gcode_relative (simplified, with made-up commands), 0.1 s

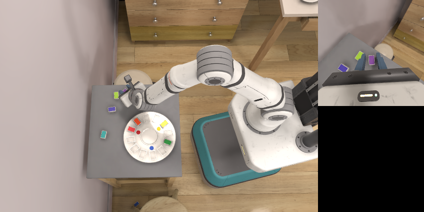R 601 -264 842, 32 -60 -73, -89 -46 0, 31. Base. Camera 570 260 2072, -7 -32 -95, -97 24 0

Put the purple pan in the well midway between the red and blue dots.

G91 G1 X0.1 Y-0.1 Z-2.7
